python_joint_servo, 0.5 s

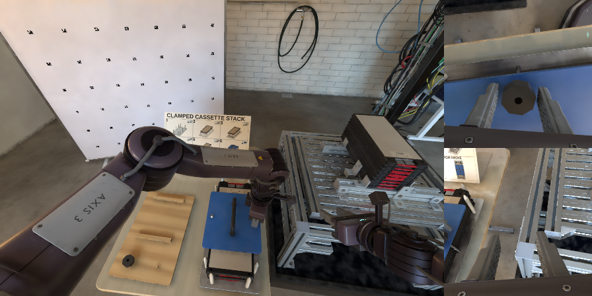R joints 94 103 -123 138 -15 -29 -96, 441 -287 217, 75 16 -65, 21 -98 0, 41. L joints 88 -11 -117 61 -65 10 -118, 484 -89 85, 0 0 -100, -97 24 0, 45. Torso joints 739. Base. Camera 138 4 721, 74 6 -67, 8 -100 0
right.servo_j([1.643, 1.795, -2.154, 2.417, -0.259, -0.510, -1.667])
right.gripper.move(0.041)
left.servo_j([1.531, -0.197, -2.048, 1.067, -1.136, 0.178, -2.065])
left.gripper.move(0.045)
torso.move(0.739)
base.move(0.000, 0.000, 0.000)

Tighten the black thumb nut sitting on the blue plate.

left.servo_j([1.400, -0.153, -1.820, 1.000, -1.291, -0.026, -1.098])
